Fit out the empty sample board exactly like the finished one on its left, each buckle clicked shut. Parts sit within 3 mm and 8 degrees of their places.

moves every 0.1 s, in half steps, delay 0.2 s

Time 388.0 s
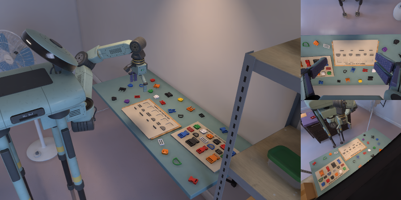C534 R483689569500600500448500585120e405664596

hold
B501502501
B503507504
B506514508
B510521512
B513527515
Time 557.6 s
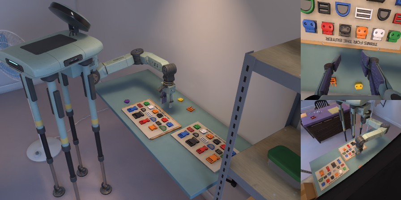C534 R533743607498600500437499578056e480695676

R615530504501494498500
R590528502
R564522503
R534512501502498494500
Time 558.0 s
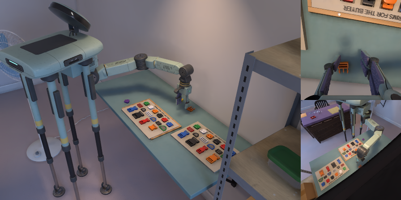C534 R557748608498600500434499575056e485698658

hold
hold
hold
R501514498498500499500
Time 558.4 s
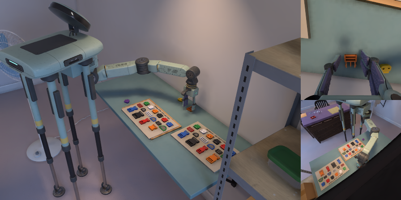C534 R563750609499600501433499574056e486699653

R501528498
R500528500499500497500
R500520500501500498460
R500510500500500500460
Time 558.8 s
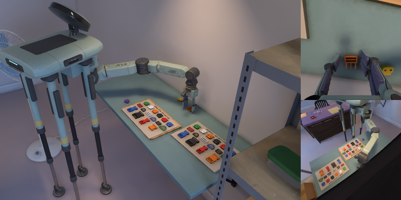C534 R564754608500600500433500574056e486701655

R501506498500500500460
R501502498500500500460
R500500500500500500460
hold
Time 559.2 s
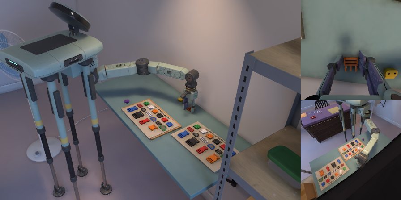C534 R564756608501600500433500574040e486702655

R500500500
R500498500
R500484500
R497470497
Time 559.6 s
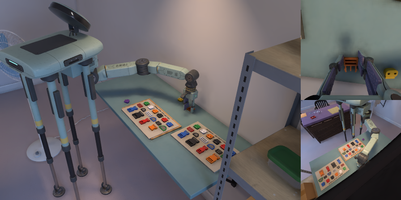C534 R564756608501600500433500574039e486702655

R481462483
R459462468500502500500
R433462448500504500500
R411466433499506502500
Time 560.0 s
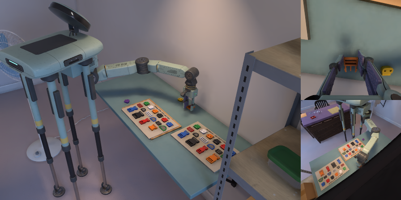C534 R561750606501600500433501574039e485698657

R398480421499506502500
R396494421499506502500e500502504
R396500421499506502500e502504496
R396502421499506502500
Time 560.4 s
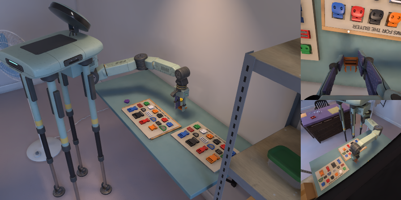C534 R542744591502600500436501577039e484695661

R396500421499508502500
R396500421499508502500
R396500421499506502500
R397502419499506502500
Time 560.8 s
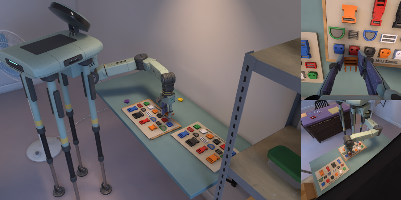C534 R520744575502600500440501580039e485694657

R397516419499506502500
R403528425499506502500
R422528442499506502500
R448520459
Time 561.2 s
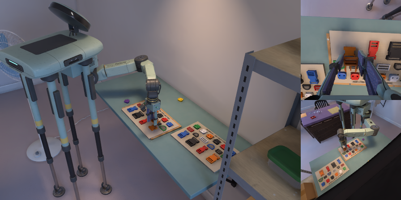C534 R497746557501600500444501583039e486694645

R474510479
hold
hold
hold
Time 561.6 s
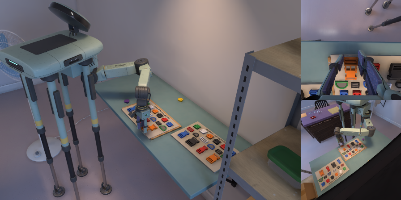C534 R488750550501600500446501584039e486695640

hold
R501510503502500501500
R501518503
R501518503
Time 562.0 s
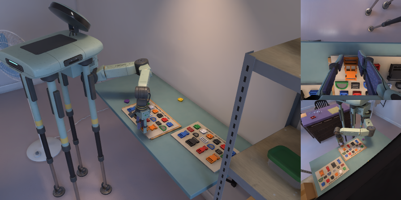C534 R488750550500600500445500584039e486695640

R500512500
R502508501
R504504502
R508502506
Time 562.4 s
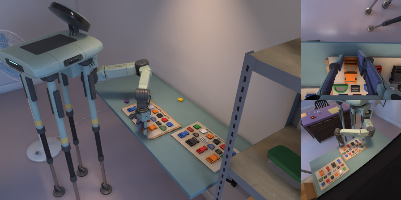C534 R488753550500600500446500584039e486697640

R511502509
R508502506
hold
R502502501
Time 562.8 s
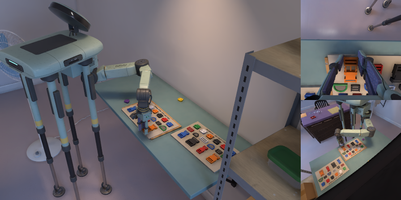C534 R490753552500600500445500584039e486697642

hold
R502502501
R508502506
R517502511
R521502513
R519502512
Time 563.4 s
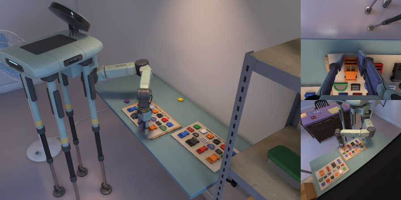C534 R491753552500600500446500584039e486697643

R514502508
R510502506
R508502506501500498500
hold
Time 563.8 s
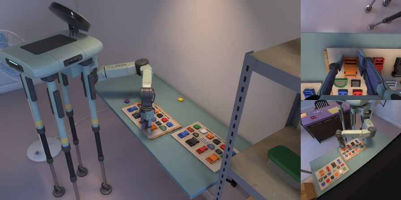C534 R494753554500600500446500584039e486697644

R502502501
R498502499
R498502499
hold
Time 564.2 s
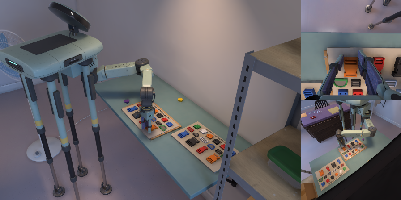C534 R494753554501600500446500584039e486697644

hold
R498502499500500500510
R498502499500500500506
hold
hold
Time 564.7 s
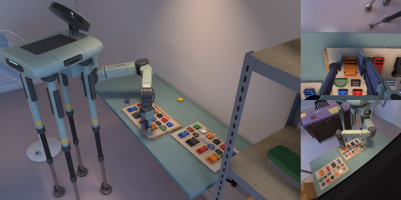C534 R494753554501600501446500584041e486697644

hold
hold
R500482500
R500460500500500500535
R498432506
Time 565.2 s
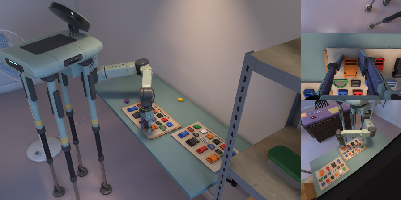C534 R494753554501600500446500584045e486696644

R494410515
R490402529
R486404540
R481420546
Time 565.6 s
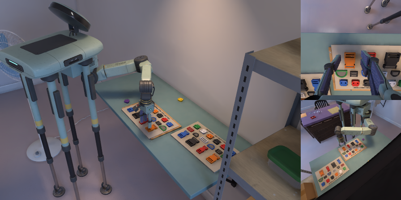C534 R493737556501600500446500584065e484687646

R481436546e489478537
R490464529
hold
R500502500
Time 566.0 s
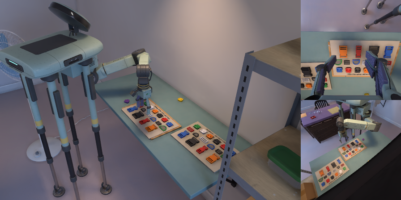C534 R489721566501600500446501584080e482682653

hold
hold
hold
hold
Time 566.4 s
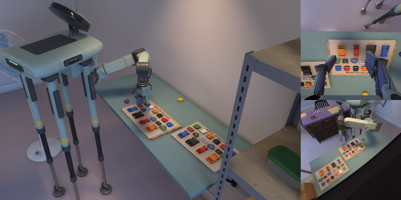C534 R489721566501600500446500584080e482682653

hold
hold
hold
hold
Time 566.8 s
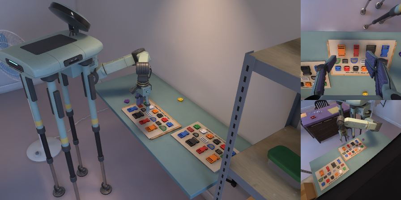C534 R489721566501600500446500584080e482682653

hold
hold
hold
hold
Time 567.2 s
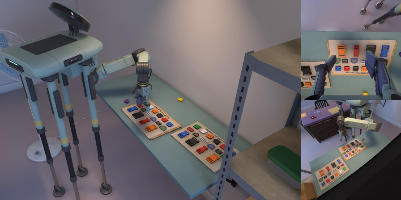C534 R489721566501600500446500584080e482682653

done
